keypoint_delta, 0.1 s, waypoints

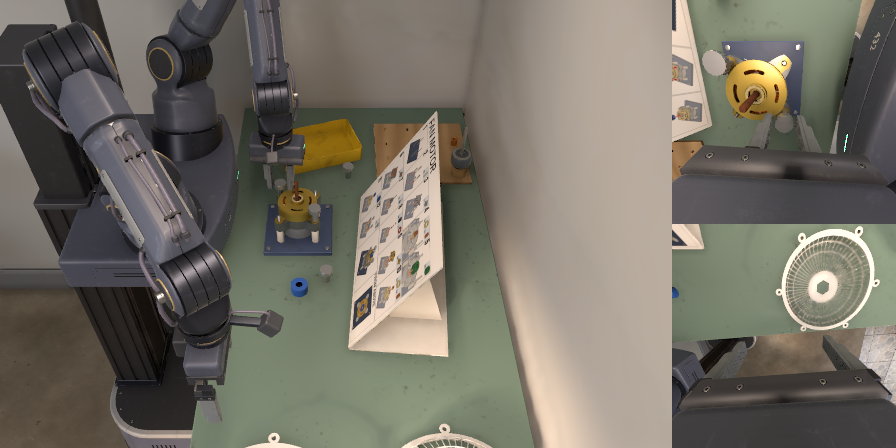R -171 830 485, 0 100 0, 0 0 -100, 110. L -125 972 1045, 0 100 0, -100 0 9, 33. Base. Camera 1086, 0 73 69, 100 0 0

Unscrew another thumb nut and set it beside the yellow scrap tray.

R500500501500500500500499500 L500501500509499525491499475 B501500500
